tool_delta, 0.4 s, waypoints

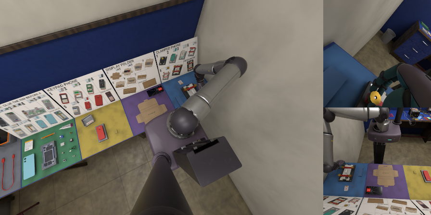R 361 876 482, 2 100 -3, 49 -4 -87, 18, tips 15 30 124, 24 62 125, 7 64 126, -10 43 56, -22 42 51. Base. Camera 932, 0 93 36, 100 0 0

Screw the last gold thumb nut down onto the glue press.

R499499501499495608485t500514496i498492498m499490496r500500500l500500500 B500500500
